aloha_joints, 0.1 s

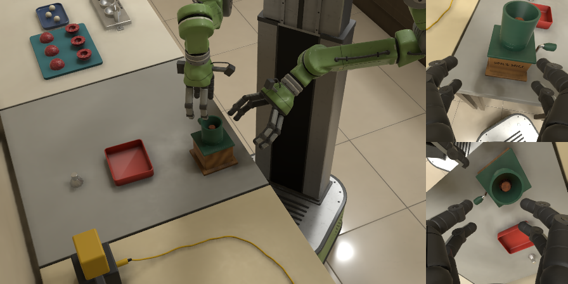R joints -21 -43 81 80 105 165 106, 361 -87 1001, 0 0 -100, 94 35 0, 63, tips 18 -40 147, 18 39 147, -18 39 147, -18 -39 147. L joints -60 -57 19 120 126 43 -45, 304 20 914, 72 -43 -54, -48 -87 5, 106, tips 18 61 146, 18 -61 147, -18 -61 147, -18 61 147. Torso joints 787. Base. Camera 1300 529 2002, -60 -37 -71, -50 87 -4
[-1.042, -0.992, 0.328, 2.102, 2.197, 0.745, -0.777, 0.84, 0.018, 0.061, 0.146, 0.018, -0.061, 0.147, -0.018, -0.061, 0.147, -0.018, 0.061, 0.147, -0.374, -0.755, 1.416, 1.403, 1.826, 2.881, 1.843, 0.50, 0.018, -0.040, 0.147, 0.018, 0.039, 0.147, -0.018, 0.039, 0.147, -0.018, -0.039, 0.147, 0.787, 0.000, 0.000, 0.000]

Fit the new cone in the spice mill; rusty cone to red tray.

[-1.227, -0.897, 0.190, 2.041, 1.781, 0.739, -0.350, 0.84, 0.018, 0.061, 0.146, 0.018, -0.061, 0.147, -0.018, -0.061, 0.147, -0.018, 0.061, 0.147, -0.411, -0.703, 1.384, 1.383, 1.823, 2.884, 2.035, 0.51, 0.018, -0.040, 0.147, 0.018, 0.040, 0.147, -0.018, 0.041, 0.147, -0.018, -0.040, 0.147, 0.787, 0.000, 0.000, 0.000]
